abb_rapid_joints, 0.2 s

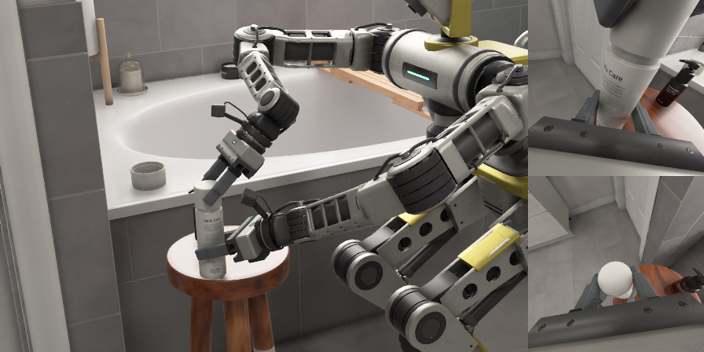R joints 96 20 -102 101 -133 79 -85, 549 -39 668, 72 -5 -70, -8 -100 -1, 51. L joints 78 24 -116 91 -27 -29 115, 551 -41 554, 68 -65 -34, -69 -72 -2, 52. Torso joints 89. Camera 960 1260 1227, -35 -86 -36, -92 39 -4
T_ROB_R: MoveAbsJ [95.7,19.8,-102.1,101.5,-133.5,78.8,-84.6], vmax, fine, tool0;
T_ROB_R: g_MoveTo 50.9;
T_ROB_L: MoveAbsJ [77.7,23.6,-115.9,90.9,-26.6,-28.7,115.1], vmax, fine, tool0;
T_ROB_L: g_MoveTo 51.5;
Set_torso [89.4];

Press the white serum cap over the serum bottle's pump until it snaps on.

T_ROB_R: MoveAbsJ [95.0,19.2,-102.5,100.3,-132.9,78.4,-85.2], vmax, fine, tool0;
T_ROB_R: g_MoveTo 37.6;
T_ROB_L: MoveAbsJ [77.2,24.0,-115.3,90.6,-27.1,-28.3,115.9], vmax, fine, tool0;
T_ROB_L: g_MoveTo 37.8;
